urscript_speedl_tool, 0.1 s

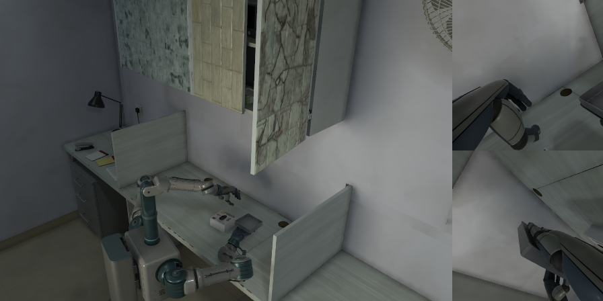R 127 1315 1752, 28 -88 37, 44 47 77, 27, tips 55 104 74, 27 140 93, 5 151 96, -18 142 92, -40 121 81. L 63 1318 1929, 38 92 12, -70 37 -61, 38, tips 15 -21 121, 21 -74 123, 4 -74 123, -13 -75 119, -28 -76 108. Camera 1517, 0 46 89, 100 -1 0

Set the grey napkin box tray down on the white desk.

speedl(in_tool([0.000, 0.000, 0.000, 0.00, 0.00, 0.00]), a=5) # right
rq_move(182) # right
set_thumb([0.000, 0.000, 0.000]) # right
set_index([0.000, 0.000, 0.000]) # right
set_middle([0.000, 0.000, 0.000]) # right
set_ring([0.000, 0.000, 0.000]) # right
set_little([0.000, 0.000, 0.000]) # right
speedl(in_tool([0.228, -0.016, 0.026, -0.31, -0.04, 0.19]), a=5) # left
rq_move(149) # left
set_thumb([0.000, 0.000, 0.000]) # left
set_index([0.000, 0.000, 0.000]) # left
set_middle([0.000, 0.000, 0.000]) # left
set_ring([0.000, 0.000, 0.000]) # left
set_little([0.000, 0.000, 0.000]) # left
